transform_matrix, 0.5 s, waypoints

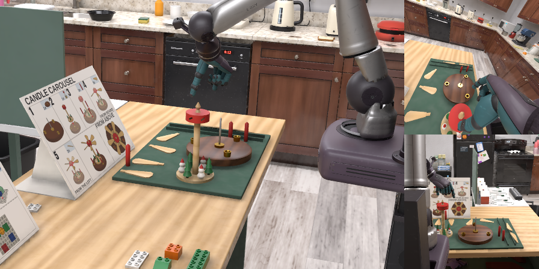R 506 -36 271, 28 -9 -96, -32 -95 -1, 58, tips 15 -3 124, 15 96 126, 6 44 74, -10 40 66, -22 39 59. Base. Camera -16 1450 689, 31 -89 -33, -94 -35 4
matrix: 0.903 -0.324 0.282 0.506 -0.313 -0.946 -0.086 -0.036 0.294 -0.011 -0.956 0.271; gripper: 0.058; thumb: 0.015 -0.003 0.124; index: 0.015 0.096 0.126; middle: 0.006 0.044 0.074; ring: -0.010 0.040 0.066; little: -0.022 0.039 0.059
base: 0.000 0.000 0.000

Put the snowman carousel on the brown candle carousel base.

matrix: 0.931 -0.173 0.321 0.516 -0.165 -0.985 -0.053 -0.019 0.325 -0.003 -0.946 0.237; thumb: 0.015 -0.002 0.125; little: -0.021 0.039 0.059
